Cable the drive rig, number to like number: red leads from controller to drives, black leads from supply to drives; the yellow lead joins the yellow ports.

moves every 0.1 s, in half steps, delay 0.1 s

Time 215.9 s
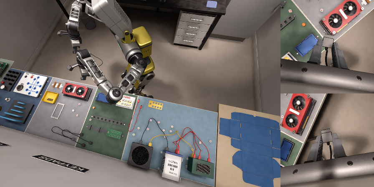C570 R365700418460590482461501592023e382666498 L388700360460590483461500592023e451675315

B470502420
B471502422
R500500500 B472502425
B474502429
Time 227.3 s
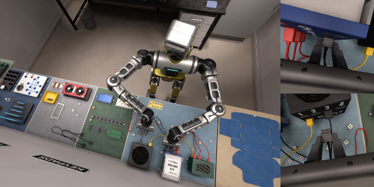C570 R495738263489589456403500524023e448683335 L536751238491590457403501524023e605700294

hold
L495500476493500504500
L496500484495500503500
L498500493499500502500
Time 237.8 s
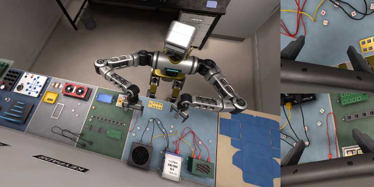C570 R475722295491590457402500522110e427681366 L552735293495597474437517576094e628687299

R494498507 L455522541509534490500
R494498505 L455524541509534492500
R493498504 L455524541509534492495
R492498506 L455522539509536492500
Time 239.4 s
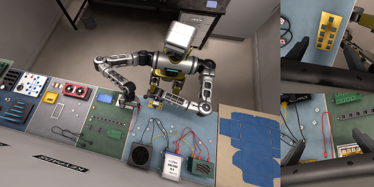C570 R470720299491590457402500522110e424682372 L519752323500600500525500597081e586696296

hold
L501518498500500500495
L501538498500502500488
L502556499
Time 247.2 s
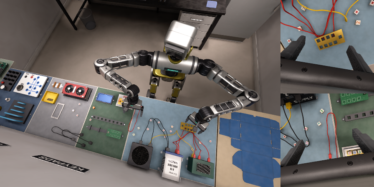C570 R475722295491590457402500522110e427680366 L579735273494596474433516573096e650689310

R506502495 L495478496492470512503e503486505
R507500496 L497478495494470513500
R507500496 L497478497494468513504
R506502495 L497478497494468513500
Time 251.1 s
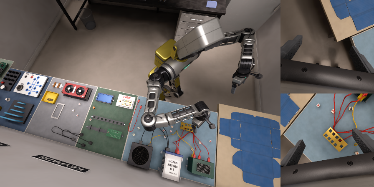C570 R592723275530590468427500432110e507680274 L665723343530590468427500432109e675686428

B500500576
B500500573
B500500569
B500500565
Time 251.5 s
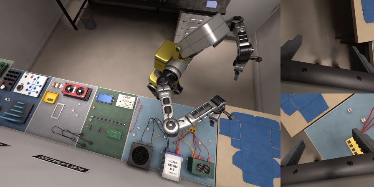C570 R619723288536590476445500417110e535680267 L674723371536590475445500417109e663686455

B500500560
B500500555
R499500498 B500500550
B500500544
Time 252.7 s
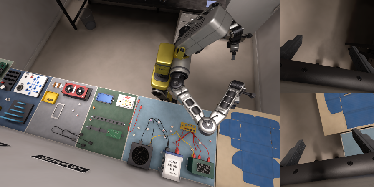C570 R650723317542590489476500403110e579680269 L674723414542590489477500403109e635686489

B479501480
R496498499 L496498501 B470501472
L498500499500502500500 B462501464
B454501457
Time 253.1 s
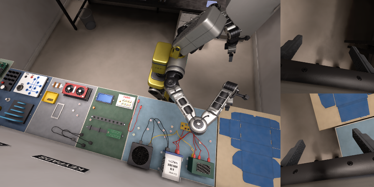C570 R638723314542590487470500405110e564680270 L667723409542590487471500404109e632686486

R496498499 B448502451
B443503446
B438504442
B435504438
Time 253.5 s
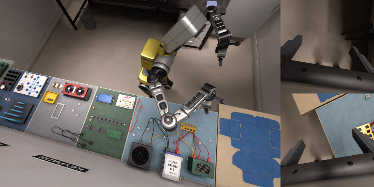C570 R603723308539590481456500410110e524680276 L647723399539590481457500410109e624686480

L498498499 B433504436
R500500500 B432504435
B432504435
B433504437
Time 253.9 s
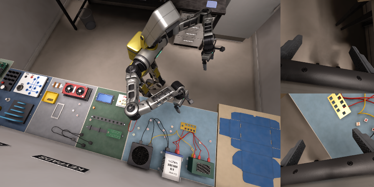C570 R558723310535590474440500420110e474680293 L618723390535590474440500420109e612686474

B436504439
B440504443
B445503447
B451502453
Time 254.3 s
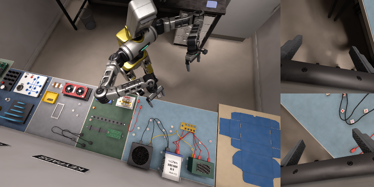C570 R516722320530590468426500433110e430680319 L590722387529590468426500433109e600686471

B458501460
L502502501 B465501467
B473501475
B482500483
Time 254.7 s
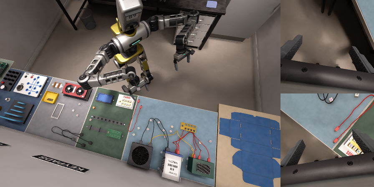C570 R488722331525590464418500443110e403680341 L570722388525590464418500443109e591686470

R504502499 L504502501 B492500491
L502502499 B503500493
B516500484
B531499469
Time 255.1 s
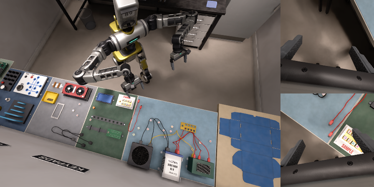C570 R482722334524590463416500446110e397680347 L566722388523590463416500446109e589686469

R497502495 B544498455
L500502494 B552497446
B556497441
B556497442
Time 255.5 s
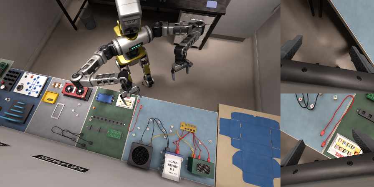C570 R475723317519590460410500457110e392680341 L565723360518590460410500457109e598686438

B551498447
B541498457
B528499470
B513499485
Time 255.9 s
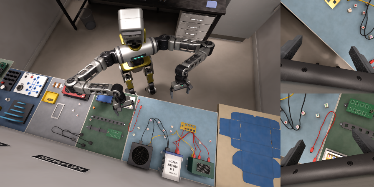C570 R463723296512590458404500472110e386680334 L559723324512590458404500472109e604686396

R503498503 L502498507
hold
hold
hold
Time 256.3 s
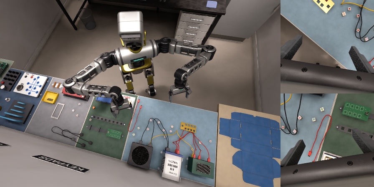C570 R461722294511590458403500475110e384680333 L557723320511590458403500474109e604686390

hold
hold
R484504497500502500500 L502500501
R464508496500506500494 L504500501
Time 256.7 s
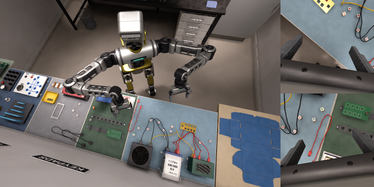C570 R461723294511590458403500475110e384680333 L557723320511590458403500474109e605686390

R436516492500510500500 L503498503
R414522489502512501496 L505498504
R400524487502514501500 L507498504
R396524486500514500496 L509498505
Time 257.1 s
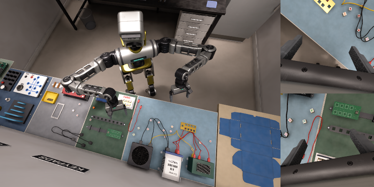C570 R448726292508590458402500481100e376685340 L558722321511590458403500474109e605686391

R396524486502514501500 L511498505
R396524484502516501496 L509498505
R396524484500516500500 L510498503
R396524486500516500495 L510498503
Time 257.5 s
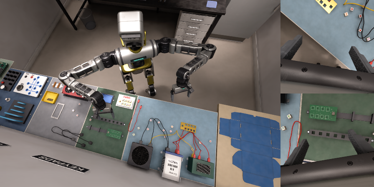C570 R425731289504591458400501492092e364692353 L560722322511590458403500474109e606687393

R396524486501516502500 L509496505
R398526487501514502496 L509498505
R398524487500514500500 L509498505
R396524486500516500496 L507498504
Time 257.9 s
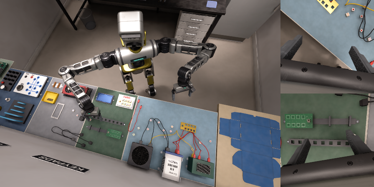C570 R402737286499591458400500503083e359696366 L562722323511590458403500474109e607687395

R396524486500516500500 L509498505
R396524486499516502495e494514527 L510498503e502500507
R396524486498516501500 L510498503
R396524484498514501496 L509498505
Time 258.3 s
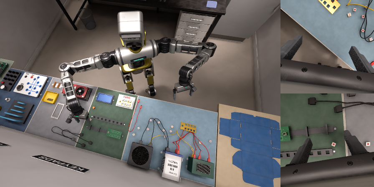C570 R379742283494591459401500515074e356699373 L564721323511590458403500474109e607687397

R398524487499514502500 L509498505
R398522487499516502496 L509498505
R396524486498516499500 L509498505
R398524487498514499496 L507498504
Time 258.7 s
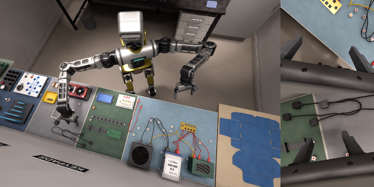C570 R356747280488590459404500526066e356699375 L566721324511590458403500474109e608688399

R400524485498514501500 L507498504
R408522486498514501500 L508498502
R430516490499510502500 L508498502
R454510495499508502500
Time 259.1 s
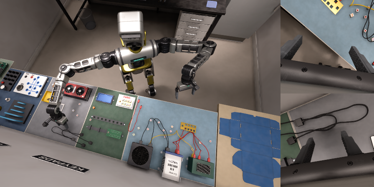C570 R334753278485590459407500536062e357698370 L568720325511590458403500474109e608688401

R478504498
R494500498500502500497
R501500498500500500497
hold
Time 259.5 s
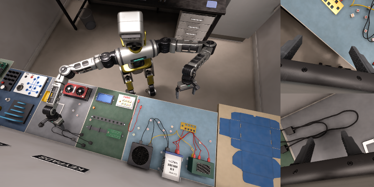C570 R327754277483590460408500540062e358698368 L569720325511590458403500474109e608688402

hold
hold
R498508491500492500490
R495518482500484500469
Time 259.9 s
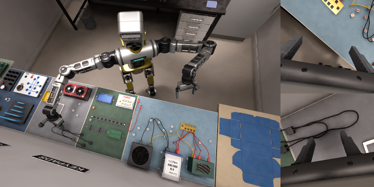C570 R327754277483590459408500539049e358698368 L569720325511590458403500474109e608688402

R489530472500476500500
R487538465500470500487
R489542468500472500500e530502432
R491540472500478500500
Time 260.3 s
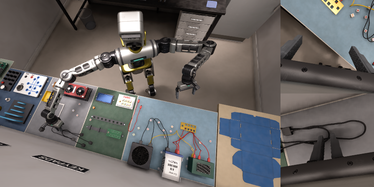C570 R325761270491590457402500521015e361698359 L568720325511590458403500474109e608688401

R494534484500488500500
R497532495500496500500
R498522499
R500512500
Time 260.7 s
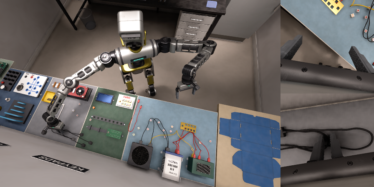C570 R324769267495590457401500513015e367701348 L569720325511590458403500474109e608687402

R500506500
L500500500
L500500500
hold
R500502500500500500485
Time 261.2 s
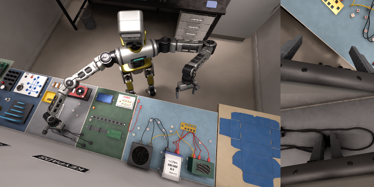C570 R324770267494590457401500513015e368702348 L569720326511590458403500474109e609687402

hold
hold
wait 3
R502496499
R502488501501500502500
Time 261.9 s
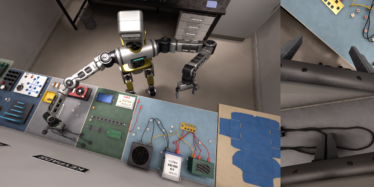C570 R324770267494590456401500513002e368702348 L569720326511590458403500474109e609687402

R501470502500500506500
R505454504502502509500
R513440504502504513500
R520430504503504518500
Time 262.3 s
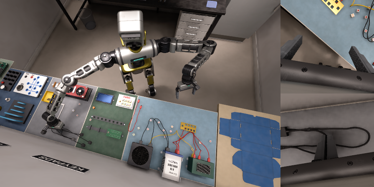C570 R325764268491590457401496514002e365698352 L569720325511590458403500474109e609687402

R524422503503504520500
R529422502502506521500
R534424499501506519500
R538426499502504515500
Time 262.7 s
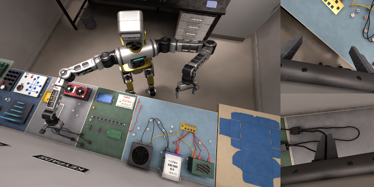C570 R330747268476588459403482517002e361695361 L569720325511590458403500474109e609687402

R540432497502502509500
R543438494501500504500
R546440493
R548442491
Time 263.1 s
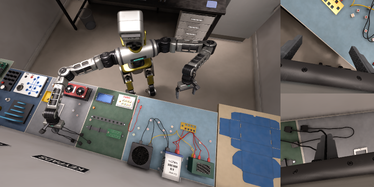C570 R339732268469586460405474519002e360694361 L569720325511590458403500474109e609687402

R546444491
R544446492e512478481
R538452492e511478482
R531458493e511480484
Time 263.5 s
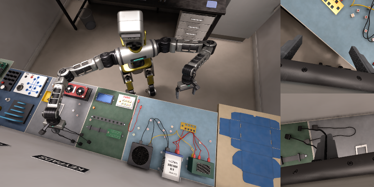C570 R349720266469586461405474518002e362690357 L569720325511590458403500474109e609687402

R527468493501500498500
R523472494
R521474494499500498500
R520474495499500496500
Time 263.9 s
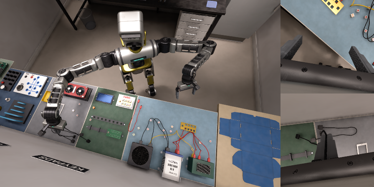C570 R355711264469587461405475518002e365687354 L569720325511590458403500474109e608688402

R523474494
R523476494501498498500
R521476494501498498500
R520474495499500498500
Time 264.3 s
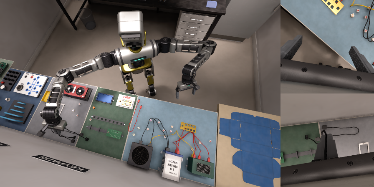C570 R360706263471587460404477518002e366684351 L569720325511590458403500474109e608688402

R520472495499500498500
R518472495
R511482497
hold
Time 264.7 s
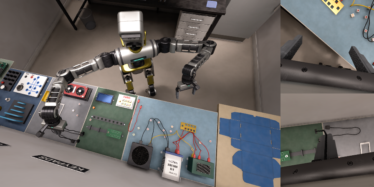C570 R364700262473587460404478518002e369681349 L569720325511590458403500474109e608688402

hold
hold
hold
hold
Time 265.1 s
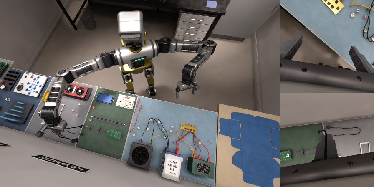C570 R365699262473587460404478518002e369681349 L569720325511590458403500474109e608688402

hold
R502478499501500498500
R509456498
R518446501
